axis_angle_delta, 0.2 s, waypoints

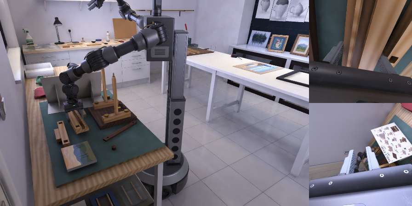R 549 -278 717, 60 62 -51, 0 -63 -78, 28. L 608 300 58, 1 0 -100, 88 47 1, 76. Base. Camera 211 1500 736, -9 -90 -43, -100 9 1

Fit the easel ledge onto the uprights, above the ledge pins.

right position: -0.1 0.0 0.0
left position: 0.0 0.0 1.6; rotation: 0.27 0.93 -0.24 0.2; gripper: 6.6
base: 0.0 0.0 0.0
